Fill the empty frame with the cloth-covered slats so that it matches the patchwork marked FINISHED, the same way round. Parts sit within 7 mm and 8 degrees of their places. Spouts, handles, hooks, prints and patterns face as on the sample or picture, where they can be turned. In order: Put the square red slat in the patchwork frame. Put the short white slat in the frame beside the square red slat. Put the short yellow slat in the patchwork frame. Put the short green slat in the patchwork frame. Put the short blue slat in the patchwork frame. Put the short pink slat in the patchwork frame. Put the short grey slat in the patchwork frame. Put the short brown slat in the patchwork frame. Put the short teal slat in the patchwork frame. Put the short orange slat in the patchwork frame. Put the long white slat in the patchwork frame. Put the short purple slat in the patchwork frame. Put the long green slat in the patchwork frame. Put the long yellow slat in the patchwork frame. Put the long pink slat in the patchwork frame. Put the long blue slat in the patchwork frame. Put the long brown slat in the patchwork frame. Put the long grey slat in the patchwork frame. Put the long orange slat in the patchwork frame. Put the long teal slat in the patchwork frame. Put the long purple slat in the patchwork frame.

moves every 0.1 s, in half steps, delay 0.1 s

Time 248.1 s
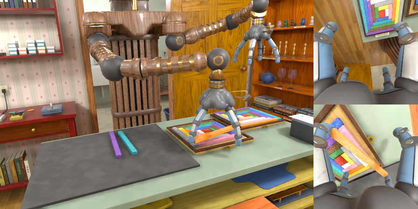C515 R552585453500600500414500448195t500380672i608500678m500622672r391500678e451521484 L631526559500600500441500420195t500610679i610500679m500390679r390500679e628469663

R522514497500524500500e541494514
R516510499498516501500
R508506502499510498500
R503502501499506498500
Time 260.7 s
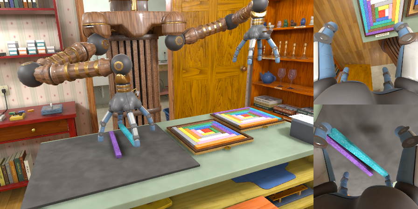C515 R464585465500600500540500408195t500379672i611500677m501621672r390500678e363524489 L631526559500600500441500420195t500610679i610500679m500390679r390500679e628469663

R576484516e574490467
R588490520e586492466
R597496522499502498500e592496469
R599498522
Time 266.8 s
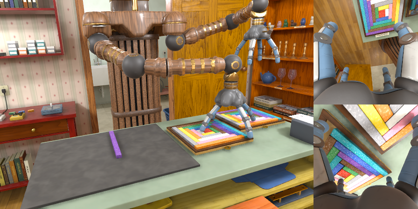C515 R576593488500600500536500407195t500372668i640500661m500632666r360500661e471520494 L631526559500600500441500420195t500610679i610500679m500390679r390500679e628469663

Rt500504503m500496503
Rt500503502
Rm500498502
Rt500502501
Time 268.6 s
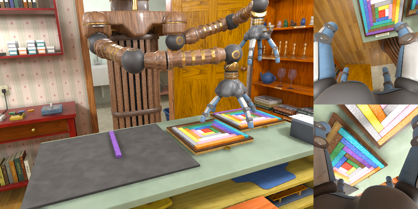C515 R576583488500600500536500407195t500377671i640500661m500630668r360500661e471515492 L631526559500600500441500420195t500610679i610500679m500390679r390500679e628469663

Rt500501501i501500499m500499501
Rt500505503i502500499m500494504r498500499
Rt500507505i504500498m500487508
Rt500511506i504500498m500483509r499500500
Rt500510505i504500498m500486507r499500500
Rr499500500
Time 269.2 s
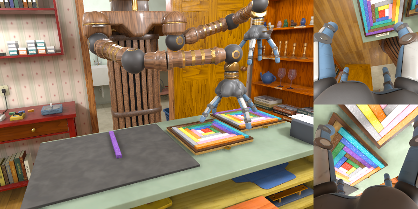C515 R576583488500600500536500407195t500387677i645500658m500616676r358500660e471515492 L631526559500600500441500420195t500610679i610500679m500390679r390500679e628469663

Rt500503501r497500498
Rt500499500m500498501r497500498
Rt500499500
R494496502t500505500m500494500
R488492501500498500500t500512500m500489500
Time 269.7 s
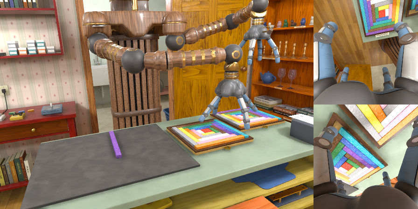C515 R576583488500600500536500407195t500391679i646500657m500610679r354500657e471515492 L631526559500600500441500420195t500610679i610500679m500390679r390500679e628469663

R482492498500494500500t500512500m500489500
R473492496500492500500t500509500m500489500
R463494496500488500500t500506500m500489500
R457496493500486500500t500505500m500489500
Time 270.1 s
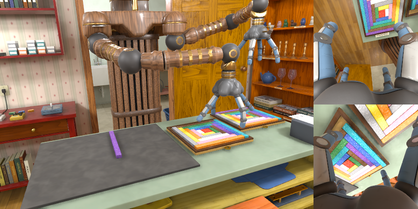C515 R572582488500600500540500408170t500405679i646500657m500595679r354500657e468515490 L631526559500600500441500420195t500610679i610500679m500390679r390500679e628469663

R454498492500486500500t500505500m500489500e466500482
R451498492501484502500t500506500m500489500
R449498493501484502500t500507500m500489500
R449500493500484500500t500508500m500489500
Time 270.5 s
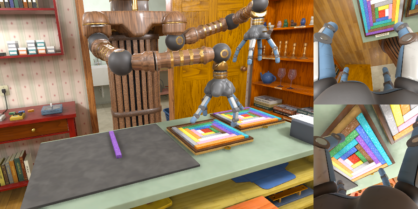C515 R562581486500600500551500414149t500412679i646500657m500581679r354500657e458515486 L631526559500600500441500420195t500610679i610500679m500390679r390500679e628469663

R451498492500484500500t500508500m500489500
R450498490501486502500t500508500m500488500e461498485
R448498491501486502500t500508500m500488500
R449498493500484500500t500508500m500488500
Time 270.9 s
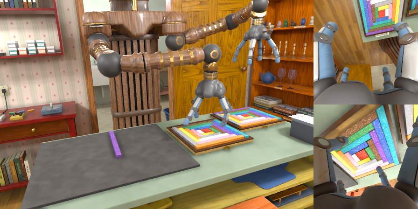C515 R551582483500600500561500420124t500423679i646500657m500567679r354500657e448516482 L631526559500600500441500420195t500610679i610500679m500390679r390500679e628469663

R451498492500484500500t500508500m500488500
R451500492501486502500t500511500m500487500
R451500492501486502500t500512500m500487500
R449498493501484502500t500512500m500487500e458500492
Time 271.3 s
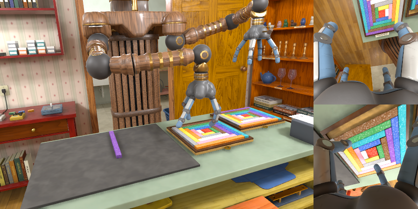C515 R541582482500600500570500428097t500435679i646500657m500552679r354500657e438517479 L631526559500600500441500420195t500610679i610500679m500390679r390500679e628469663

R448498491500484500500t500512500m500487500e458496492
R450498490500484500500t500513500m500487500e459500494
R451498492501486502500t500513500m500487500e461502495
R449498493501486502500t500513500m500487500e461498495
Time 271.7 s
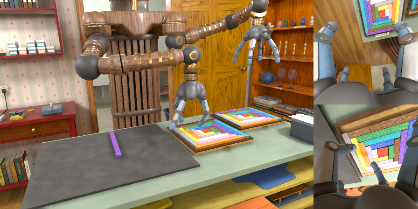C515 R530582479500600500578499437065t500451679i646500657m500536680r354500657e427517477 L631526559500600500441500420195t500610679i610500679m500390679r390500679e628469663

R449498493500484500500t500513499m500493499
R451498492500484500500t500513500m500495499
R451498492501484502500t500512500
R449498493501486502500t500502499i499500501m500493498r501500500
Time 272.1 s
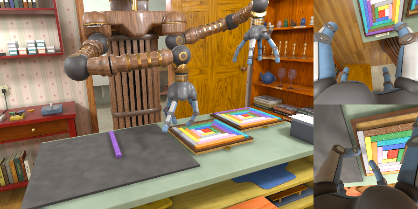C515 R520581477500600500585499447039t500468679i646500657m500527679r354500657e417517476 L631526559500600500441500420195t500610679i610500679m500390679r390500679e628469663

R449500493500486500500t500508495i496500503m500483492r503500503
R451500492500484500500t500502499i499500500m500499499r500500499e457496500
R450498490500484500500t500509497i498500501m500493496r503500503e460492501
R450496490501484502500t500514494i493500505m500486491r505500504e458494502
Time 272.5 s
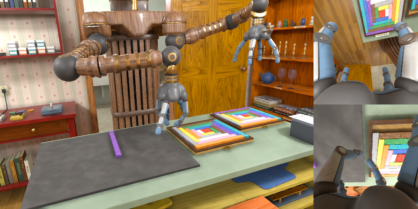C515 R509582475500600500591500458023t500475677i643500659m500518675r356500660e406517476 L631526559500600500441500420195t500610679i610500679m500390679r390500679e628469663

R451498492501484502500t500516492m500480488r507500505
R451500492500486500500t500492505i504500497m500513507r495500495
R449500493500486500500t500487508i506500496
R449498493500484500500i506500495
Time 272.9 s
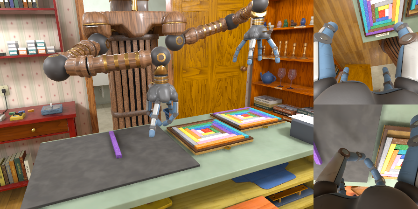C515 R499581473500600500595500469012t500481675i642500661m500513673r359500661e396517477 L631526559500600500441500420195t500610679i610500679m500390679r390500679e628469663

R451498492500484500500i502500498
R451498492500484500500t500500499e461488507
R451500492501486502500t500501499e460490508
R450498490501486502500t500500501
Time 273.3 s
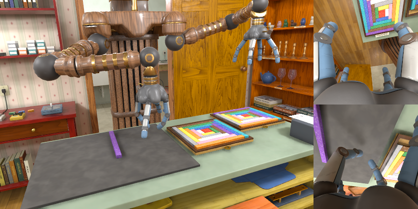C515 R489581471500600500598500481030t500475678i645500658m500525679r354500657e385516479 L631526559500600500441500420195t500610679i610500679m500390679r390500679e628469663

R449498493500484500500t500499501
R449498493500484500500
R449498493500484500500
R450498490498486501500
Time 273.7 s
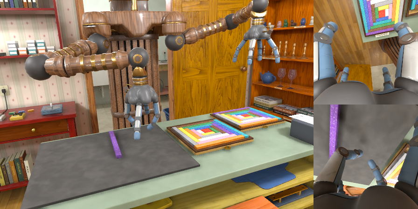C515 R478581469500600500600500493031t500475679i645500658m500525679r354500657e375516482 L631526559500600500441500420195t500610679i610500679m500390679r390500679e628469663

R450500490498486501500e461492514
R451500492500484500500e460488515
R451500492501484502500
R449500493501484502500
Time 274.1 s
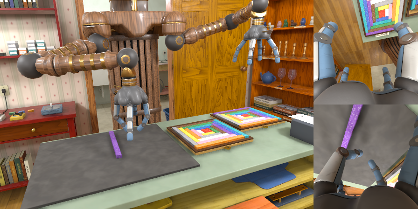C515 R468581467500600500600500505031t500475679i645500658m500525679r354500657e366514485 L631526559500600500441500420195t500610679i610500679m500390679r390500679e628469663

R451502492500486500500
R452504494500486500500
R455508494500484500500
R461510495500484500500
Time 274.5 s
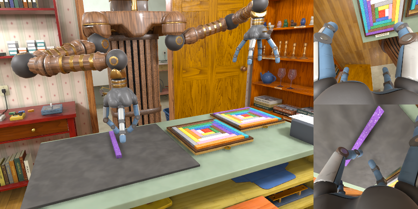C515 R457582465500600500599500516031t500475679i645500658m500525679r354500657e357514490 L631526559500600500441500420195t500610679i610500679m500390679r390500679e628469663

R468512495500486500500
R472514495500488500500
R476512497500490500500
R482510498500492500500
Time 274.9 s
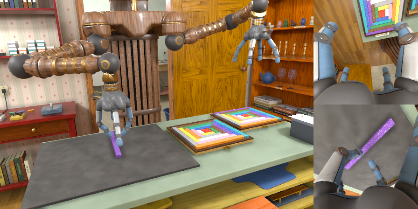C515 R451585464500600500596500527031t500475679i645500658m500525679r354500657e351515493 L631526559500600500441500420195t500610679i610500679m500390679r390500679e628469663

R487506499500494500500
R490504499e502494499
R494502502498498501500
hold
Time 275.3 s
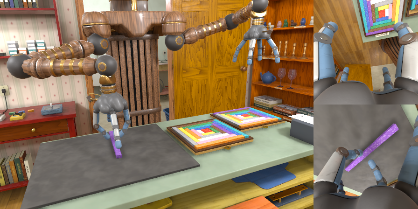C515 R449587463500600500595500530031t500475679i645500658m500525679r354500657e349515495 L631526559500600500441500420195t500610679i610500679m500390679r390500679e628469663

R498498501
hold
hold
R498508501
R498516501
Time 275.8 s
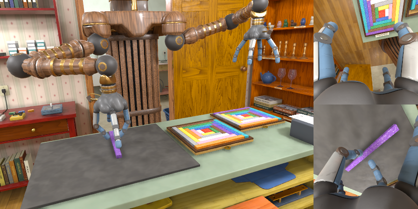C515 R449587463500600500595500531031t500475679i645500658m500525679r354500657e349515495 L631526559500600500441500420195t500610679i610500679m500390679r390500679e628469663

R498520501
R498520501
R497518499
R497514499
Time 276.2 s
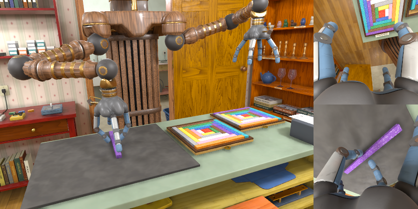C515 R449591463500600500595500531031t500475679i645500658m500525679r354500657e350517495 L631526559500600500441500420195t500610679i610500679m500390679r390500679e628469663

R498508501502500499500
hold
R498500501
hold
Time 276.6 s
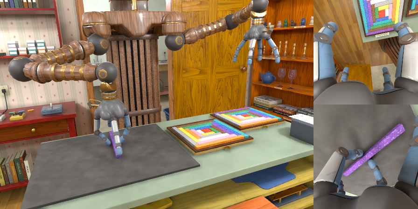C515 R449593463500600501595500531031t500475679i645500658m500525679r354500657e350519495 L631526559500600500441500420195t500610679i610500679m500390679r390500679e628469663

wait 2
Rt500505500m500495500
R497500502
Rt500506500m500494500
Rt500506500m500494500
Rt500501499m500498499
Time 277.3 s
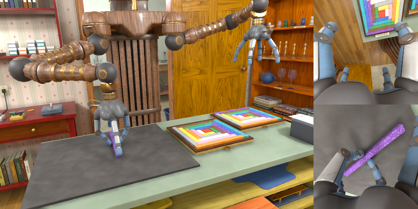C515 R449593463500600500595500531021t500480679i645500658m500520679r354500657e350519495 L631526559500600500441500420195t500610679i610500679m500390679r390500679e628469663

Rt500503498i496500503m500494497r503500503
Ri494500505r505500505
Rt500504499i494500505r507500506
R498494501t500504498i495500504r508500506
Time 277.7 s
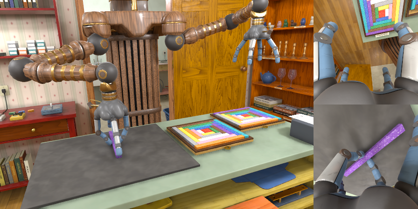C515 R449593463500600501595500531017t500481679i642500660m500518679r356500659e350519495 L631526559500600500441500420195t500610679i610500679m500390679r390500679e628469663

R498486501i494500505
R498478501i494500504r506500504
R498470501i494500504r506500504
R503466505500502500500i495500503
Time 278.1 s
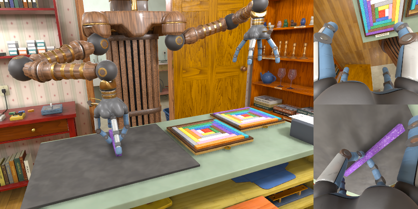C515 R449591463500600501595500531017t500482679i635500666m500518679r365500666e349518495 L631526559500600500441500420195t500610679i610500679m500390679r390500679e628469663

R513464508500506500500
R524468515500512500500e524484482
R539476522500520500500e530486477
R553484529500526500500
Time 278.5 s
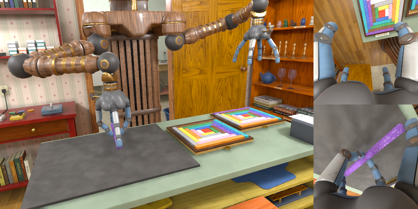C515 R452584465500600500597500526017t500482678i631500669m500518679r369500669e352514493 L630526559500600500441500420195t500610679i610500679m500390679r390500679e628469663

R566492533500530500500
R572496536500534500500
R575498539500536500500
R577498542500534500500e571508469
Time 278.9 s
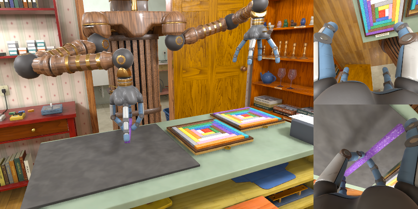C515 R466582471500600500600500503017t500482678i631500669m500518679r369500669e363515487 L631526559500600500441500420195t500610679i610500679m500390679r390500679e628469663

R577498542499534498500
R576498541499534498500
R575500539502534499500
R576500541502536499500e581512481
